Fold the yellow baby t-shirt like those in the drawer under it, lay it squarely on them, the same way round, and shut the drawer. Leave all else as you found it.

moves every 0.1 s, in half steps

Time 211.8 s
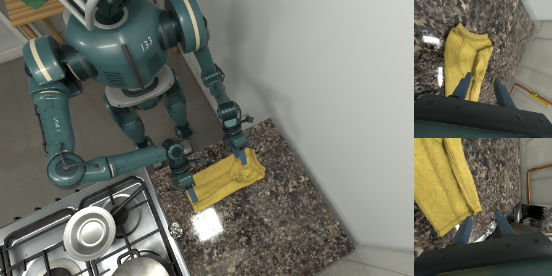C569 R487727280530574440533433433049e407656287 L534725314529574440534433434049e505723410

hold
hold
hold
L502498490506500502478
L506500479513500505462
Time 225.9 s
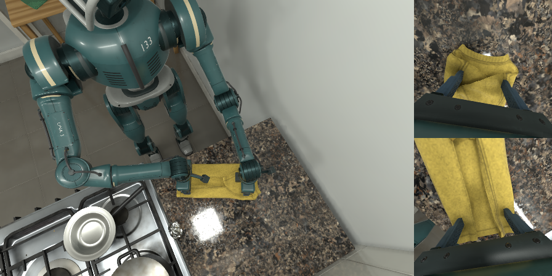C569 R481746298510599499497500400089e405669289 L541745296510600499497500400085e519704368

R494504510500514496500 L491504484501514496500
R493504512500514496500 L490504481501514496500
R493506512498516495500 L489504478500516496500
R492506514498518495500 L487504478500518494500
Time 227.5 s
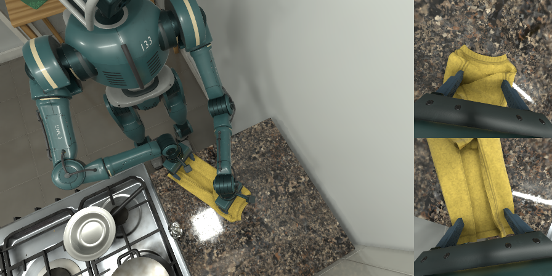C569 R477745311523596484442500419089e398676289 L526745276522596484442500419085e513700360

R502506516497524497500 L471506476500524496500
R505506515496522499500 L470508477499524497500
R506506513498522499500 L470508477499524497500
R506506511498522499500 L471506480499522497500
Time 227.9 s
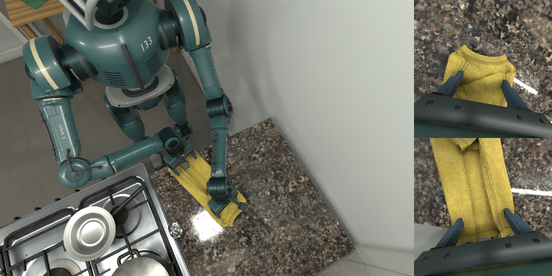C569 R478745314522595478429500429089e401679291 L520745271521595478429500430085e511699358

R504506510498522499500 L471506480501522498500
R504506510498522499500 L472506483501522498500
R505506509500520500500 L472506483500520500500
R506506507499520502500 L474506485502520501500
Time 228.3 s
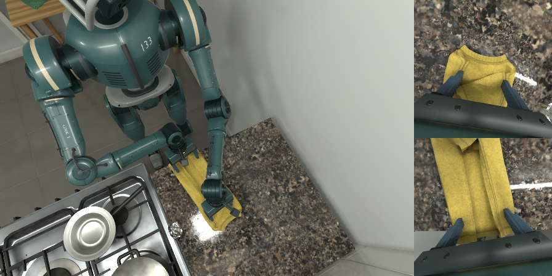C569 R479745316519595475419500441089e404681293 L515745267518595475419499441085e509698356

R506506507499518502500 L475506486503518499500
R508506507500516500500 L475506488501518498500
R507506505502516501500 L477506489500516500500
R505504504502514501500 L480506490502514501500
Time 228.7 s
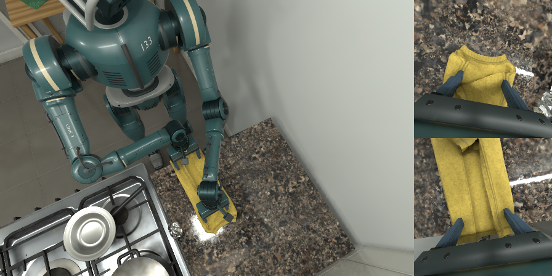C569 R480745317516595473413500451089e407683295 L510745265515595473413499451085e507697354

R505504504500512500500 L482506491503512499500
R503504503499510502500 L485506494501510498500
hold
R502506501
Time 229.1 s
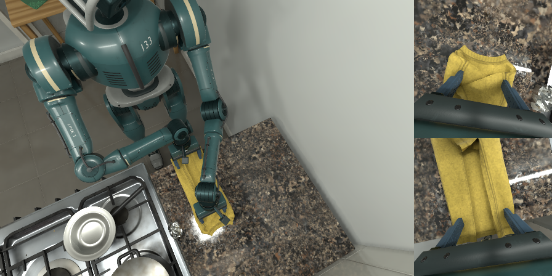C569 R481745317514595471410500456089e409684297 L508745264514595472410500456085e506696354

hold
hold
R500496500 L502496501
R500486500 L502486501
R500478500 L500480500
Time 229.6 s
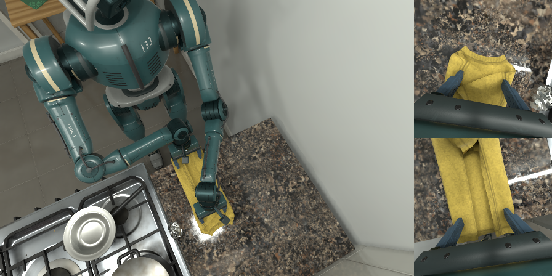C569 R481744318513595472410499456090e409683296 L508743264514595472410500456085e506696353

R500476500 L500476500
R500476500 L500474500
R501478498500498500482 L502476501500502500486
R498484493500492500500 L504484501502506501500
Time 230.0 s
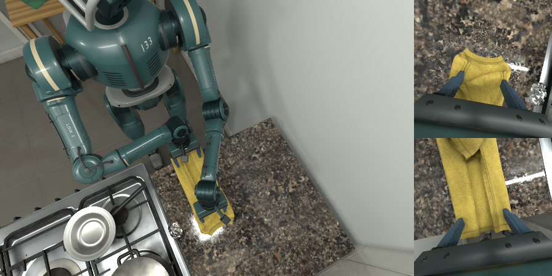C569 R481739317514595472411500455082e409681295 L508738264513595472410500457076e507695353

R494492487500486500469 L507492503503514499474
R490496481499482502500 L509498506503518497500
R487496478499480502476 L510498508501520496481
R490496477499478502500 L510498508501522496500
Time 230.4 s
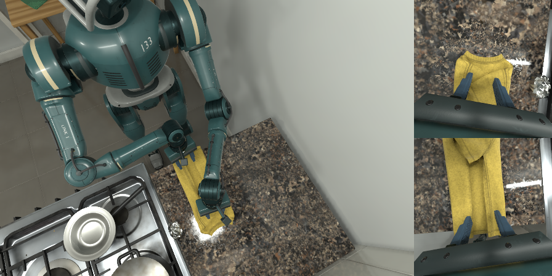C569 R479737313517595474418499443046e405679293 L510737265512595472405503469044e510695354

R489498474497474501483 L510498508503526497487
R490496470497472501500 L510496506503528497500
R488496470499472502500 L512496507503528497500
R491496468499470502500 L510496508503530497500
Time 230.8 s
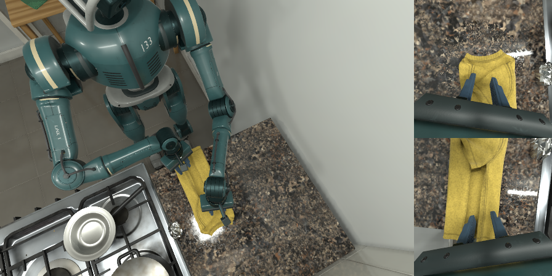C569 R476737307521595476431497428033e399675289 L512737267508596473401505489033e513695356

R492496465497468501500 L510496508503532497500
R494498461497468503500 L508498507503532497500
R494498461499466504500 L506498507504532495500
R497496458499466502500 L504498506504534495500
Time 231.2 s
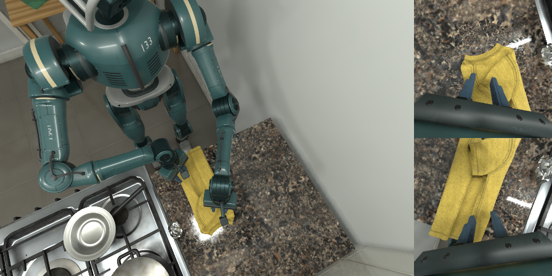C569 R475736299525595481451495413033e393671287 L513736268504596474401508514033e516694357

R498496456497466501500 L504498506503534497500
R501498455497466501500 L504498506503534497500
R501500455499464504500 L502498505504534495500
R503500454499464504500e491480494 L500500504504536495500
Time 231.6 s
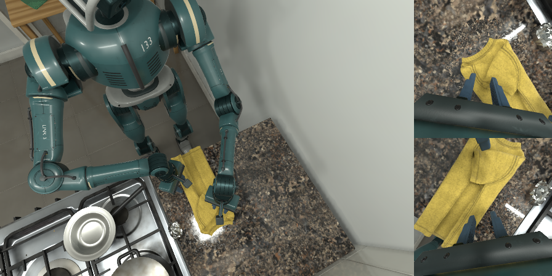C569 R476736290527595486475493403033e389668285 L514735269500597476408509538033e519692357

R506498453497464501500e498480495 L499502504504536495500
R508500452497466501500 L497502503503534497500
R508500452497466501500 L497500503503532497500
R510500452499466502500 L495500502504532495500
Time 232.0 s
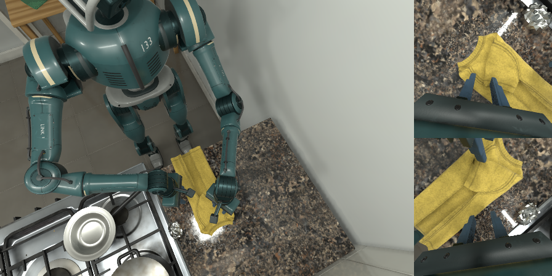C569 R477736280529595492500492400033e389665285 L513736270497598479421510560033e520691356

R512502453499468504500 L495502502504532495500
R514502454497470503500 L493504502503530497500
R513502456497470501500 L492502499503528497500
R513502458497472501500 L492502499503528497500
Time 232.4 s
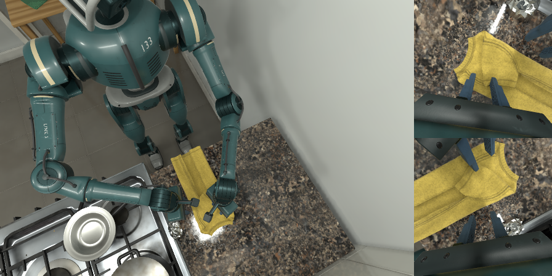C569 R480736270529596497522491403033e393665285 L512736270495598482436510576033e520689355

R514502460499474502500 L491502501503526497500
R513502462499474502500 L491504501503524497500
R514502465497476501500 L492502499501522496500
R513504467497480501500 L493502497501520498500
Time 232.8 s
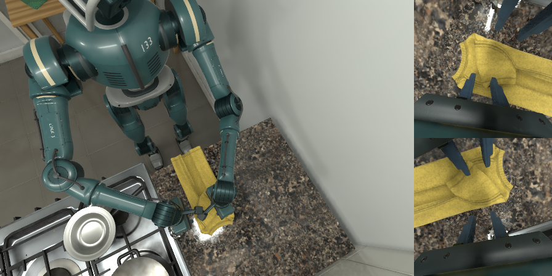C569 R483737262528596502539490408033e399666287 L510737270494599485451510587033e519687353

R511502472497484501500 L494502500501516498500
R507500483 L496502500501510498500
R502500494500496500500
hold
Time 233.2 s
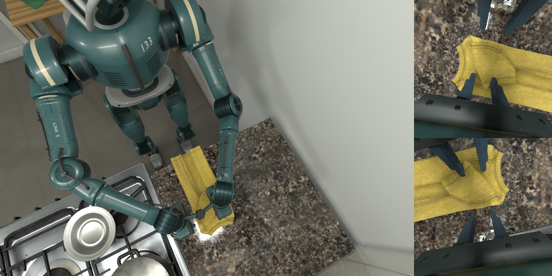C569 R484737259528596503544490411033e403667288 L509737270494599486457510590033e518687352

hold
hold
B505505500
B512513500
B519520500
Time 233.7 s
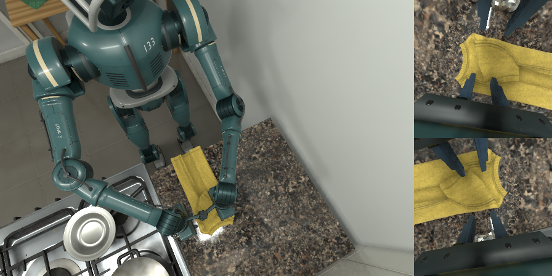C569 R488737258528596503544490411033e406667287 L513737269494599486457510589033e521687351

B520521500
B515516500
hold
L496496500500500500500
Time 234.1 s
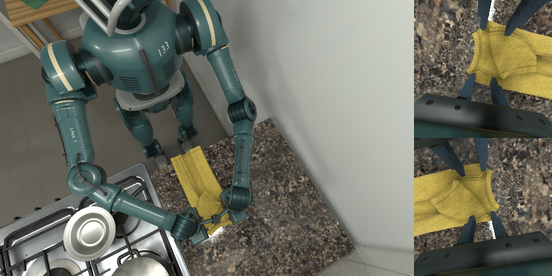C569 R496737255527596503544490411033e415667284 L521737266494599486456510589033e530687349

hold
hold
hold
hold
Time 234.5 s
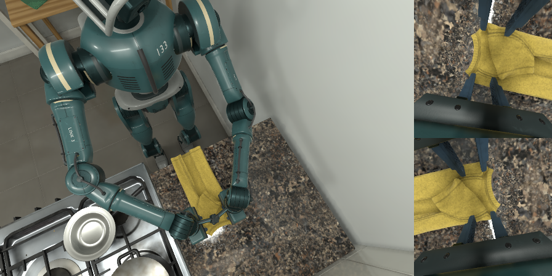C569 R496737255528596503544490411033e414667284 L520737266494599486456510589033e529687349

hold
R500502500502500501500 L500502500502500501500
R500506500 L500506500
R500510500504500501500 L500510500504500501500
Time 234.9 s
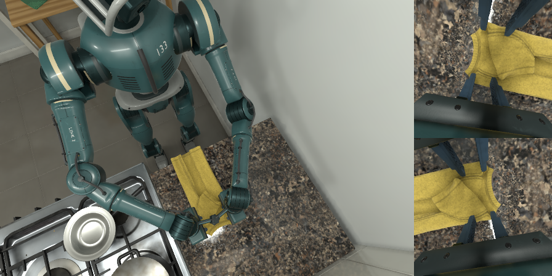C569 R496738255527596504544491411033e415667285 L520737266493599487456509590033e529686348

R499512502504500501500 L500512500504500501500
R499512502506500502500 L498510499504500501500
R499512502505500504500 L500512500504500501500
R500512500505500504500 L500512500506500502500
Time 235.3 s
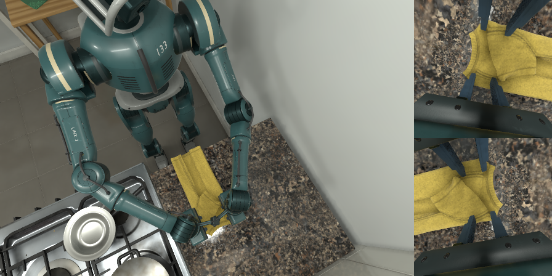C569 R495740256526596507544495411033e417668286 L520740267492599490456506590033e527686347

R500512500504500501500 L500512500505500504500
R498512499504500501500 L501510498503500503500
R498510499504500501500 L500512500504500501500
R500508500504500501500 L500510500504500501500
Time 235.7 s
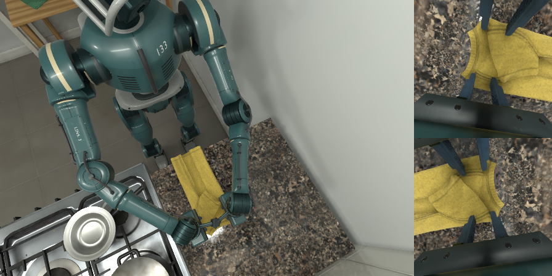C569 R495743255524597510544499410033e420670287 L520743266490599493456501590033e525684345

R500508500504500501500 L500508500504500501500
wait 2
L500500500
hold
R500500500
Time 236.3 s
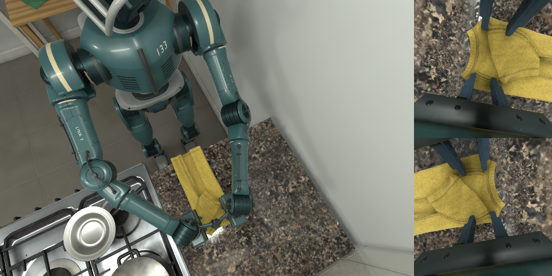C569 R495743255523597512544500410033e422670288 L520743266489599495456500590033e524683344

R502502501 L500504500
R502506501 L498506499
R501508503 L498508499
R502508501 L498508499
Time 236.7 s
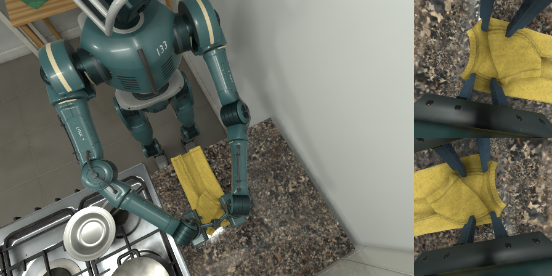C569 R495745256523597512544500410033e422671288 L520745266489599495456500590033e524684344

R502508501 L500510500
R502508501 L498508499
R502506501 L498508499
R502506501 L498510499
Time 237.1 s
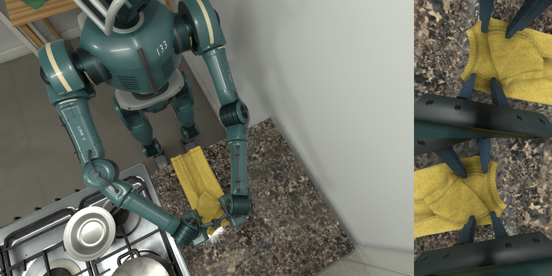C569 R496746256524597511545500410033e423671289 L520746266489599494456500590033e523684344

R502508501
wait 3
R500508500
L500508500
hold
hold
R500508500500502500493 L499508502500500500493
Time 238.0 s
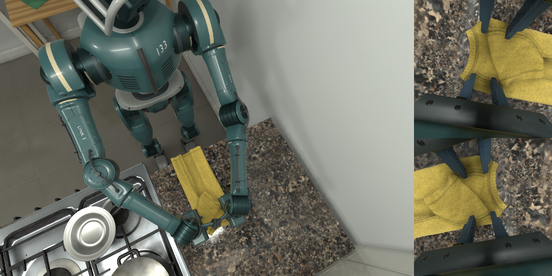C569 R496746256524596511544500410033e423672289 L520746266489599495456500590033e523683344

R499508504 L498510506
R497508507499500502490 L497510507500500500490
R495508507 L497510507500498500493
R496508505500500500490 L497510507502498501490
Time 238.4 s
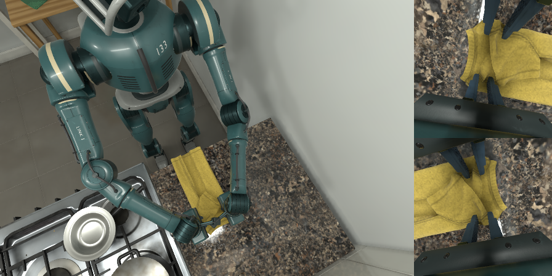C569 R495746257523597511544500410018e422671288 L519746267490599494456501590015e524685345

R497508507 L496510509
R497510507502500501495 L497510507500500500495
R495510507 L498510510
R495508507500500500495 L499510508
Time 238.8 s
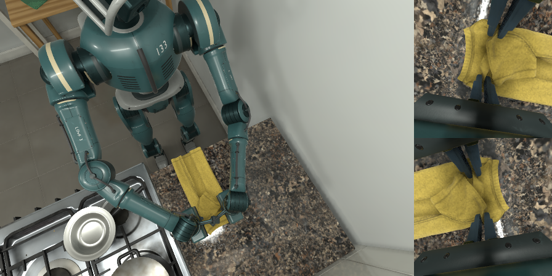C569 R495746258524596511544500410004e420672288 L518746269490599494456501590007e525687347

L500510506502500501495
R499510502 L500512504
R500510500501500503500
L501510503
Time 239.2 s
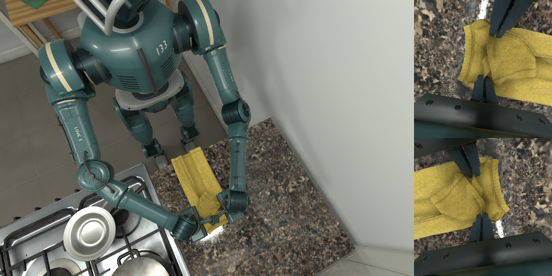C569 R495746259524597511544500410002e419672288 L518746269490599494456501590004e525687347

R499510502
hold
hold
R499504504498500499500 L500506504498500499500
R495498507494500498500 L499500508496500499500
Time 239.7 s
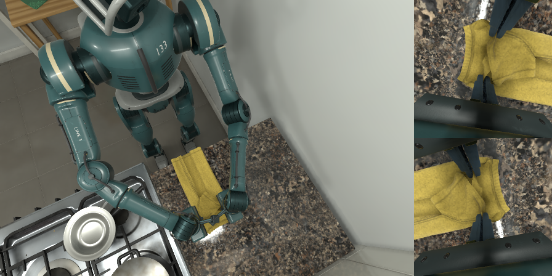C569 R495746259524597510544499410002e419671287 L518746269490599493456502590004e526688347

R494492509493500497500 L497492512494500498500
R494486509493500497500 L495486513493500497500
R494480509491500496500 L495482513491500496500
R493478512491500494500 L495478513491500496500
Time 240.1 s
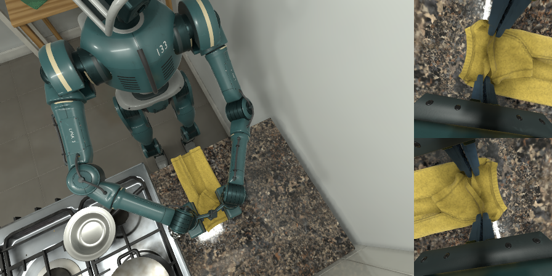C569 R494743261526596505544492411002e412669285 L517743271492599488456507590003e530692352

R493478512490500494500 L495476513489500496500
R493476512490500494500 L494476515489500496500
R494474515489500496500 L493476517489500496500
R491476516487500495500 L493474517488500493500
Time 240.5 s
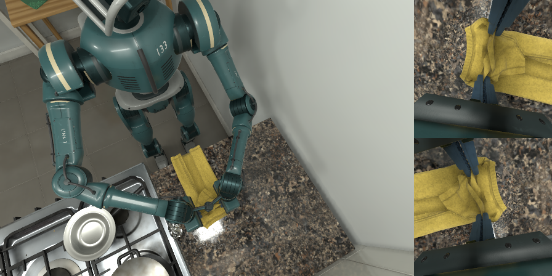C569 R492738264530595497543484411002e405666282 L516738275496598480456516589003e534695358

R491476516487500495500 L493474519488500493500
R489474517488500493500 L492474520487500495500
R489474517488500493500 L492476520487500495500
R490474520487500495500 L492476520487500495500
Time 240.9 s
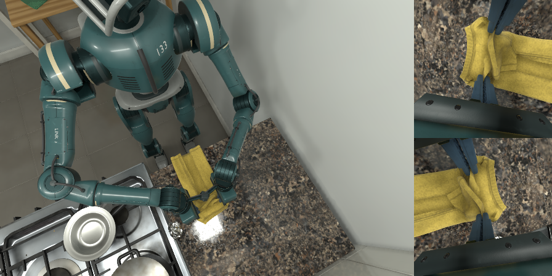C569 R490732267535593488542473413002e399663281 L514732279500596471457527586003e537697364

R490476520489500496500 L492476520490500494500
R490476520489500496500 L491476522489500496500
R490476520490500494500 L491476522489500496500
R488478519488500493500 L489478523489500496500
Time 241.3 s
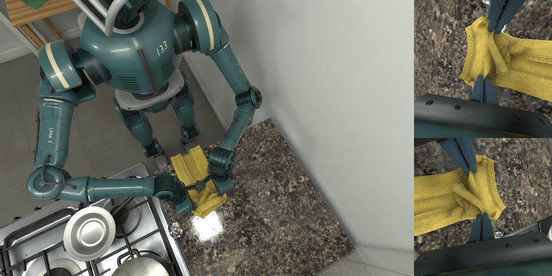C569 R488727272539590480541464416002e394660280 L512727283504593463459535584003e540699368

R488480519489500496500 L489478522490500494500
R490482520491500496500 L489480522490500494500
R492482520491500496500 L492482520491500496500
R490484520491500496500 L492484520491500496500
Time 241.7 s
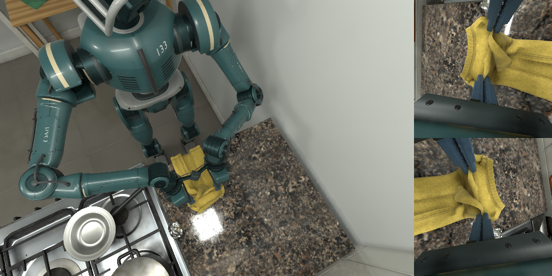C569 R486723276542587474540457419002e390659280 L510723288508590456460543581003e542700372

R491484518491500496500 L493484519491500496500
R491486516491500494500 L493486519493500495500
R491488516493500497500 L493486517493500497500
R492490514494500498500 L491488516493500497500
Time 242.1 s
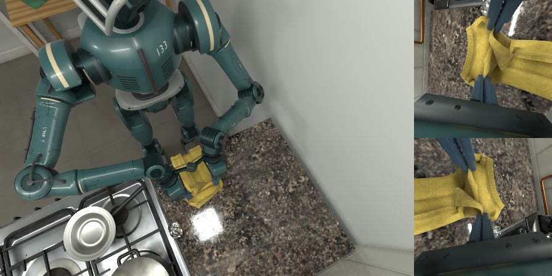C569 R483720279544584469538451422002e388659280 L509719292510587451461549578003e543701375

R493490512494500498500 L492490514494500498500
R494492510494500498500 L496490511495500496500
R497496507
hold
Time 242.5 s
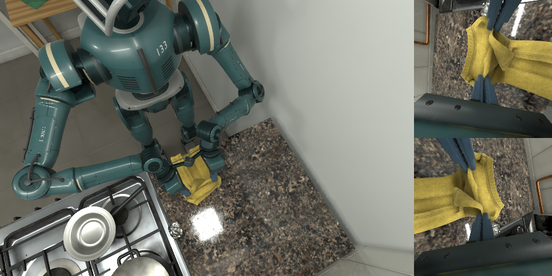C569 R482718282545582466538447424002e387659280 L507717294512585448463552577003e543701376

hold
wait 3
R501500498 L501500498 B499500500
R504500495 L504500495 B497499500
R505500493 L505500493 B496499500
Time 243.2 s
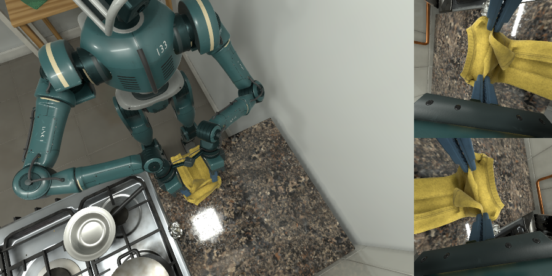C569 R482718282545582466538448424002e387659281 L508718294512585448463552577003e543701376

R506498490 L507498492 B494499500
R510498487 L510500487 B493499500
R512500485 L512500485 B491498500
R513500484e512492498 L511500483 B489498500
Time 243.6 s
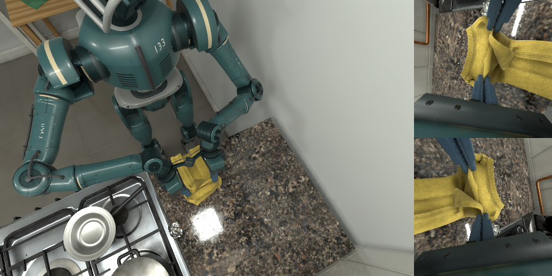C569 R483718281545582466538448424002e386659283 L508718294512585448463552577003e542700378

R514500480 L514500480 B488497500
R516498481 L517498479 B487497500
R517500479 L518498477 B486497500
R517500474 L519500475 B485497500
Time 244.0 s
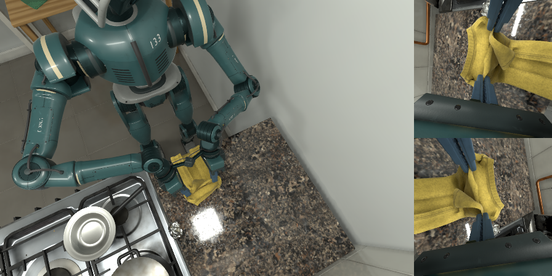C569 R483718281545582466538448424002e386657287 L508717293512585448462552577003e538699381

R519498475 L519500475 B484497500
R519498473 L519500475 B484497500
R521500474 L519498473 B484497500
R521500474 L520500471 B484497500
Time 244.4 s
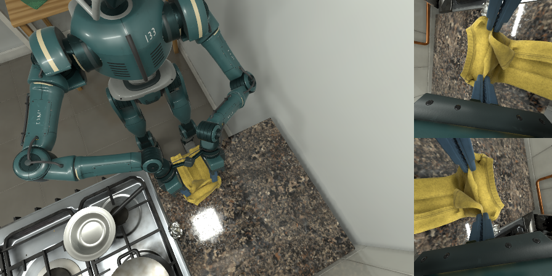C569 R483718281545582466538448424002e385657292 L508717294512585448463552577003e534697384

R521500474 L519500473 B483496500
R519498473 L520498476 B484496500
R519498475 L520498476 B484497500
R518500477 L519500475 B485497500
